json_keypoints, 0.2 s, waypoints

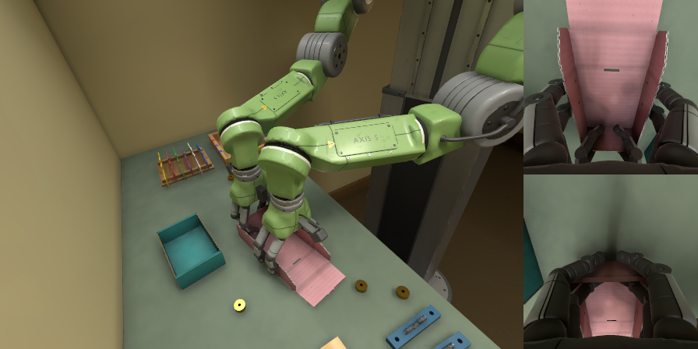R 432 -120 20, 0 -2 -100, -100 -4 0, 14, tips 18 -15 146, 18 15 147, -18 16 147, -18 -16 147. L 429 -8 23, 0 -10 -99, 100 4 0, 98, tips 18 58 148, 18 -56 148, -18 -56 148, -18 57 148. Base. Camera 639 288 491, -41 -70 -59, -80 58 -13
{"right": {"points": [432.4, -117.7, 139.6, 449.6, -119.5, 19.6, 415.2, -120.9, 19.6], "thumb": [18.4, -15.1, 146.3], "index": [18.4, 15.2, 146.7], "middle": [-18.4, 16.3, 146.9], "ring": [-18.4, -16.1, 146.7]}, "left": {"points": [428.4, 4.4, 142.3, 487.8, -5.7, 22.8, 369.8, -10.6, 23.0], "thumb": [18.3, 57.6, 147.8], "index": [18.4, -56.5, 148.3], "middle": [-18.4, -56.3, 148.0], "ring": [-18.4, 57.1, 147.8]}, "base": [0.0, 0.0, 0.000]}

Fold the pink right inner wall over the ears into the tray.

{"right": {"points": [432.8, -121.6, 140.2, 450.0, -133.4, 20.8, 415.4, -134.9, 21.0], "thumb": [18.4, -15.3, 146.3], "index": [18.4, 15.3, 146.2], "middle": [-18.4, 15.2, 146.7], "ring": [-18.4, -15.8, 147.6]}, "left": {"points": [427.9, 3.2, 141.4, 480.2, -5.9, 22.0, 377.1, -10.1, 21.8], "thumb": [18.3, 46.8, 148.7], "index": [18.4, -38.8, 149.4], "middle": [-18.4, -36.2, 148.6], "ring": [-18.4, 35.5, 148.7]}, "base": [0.6, 0.5, 0.001]}
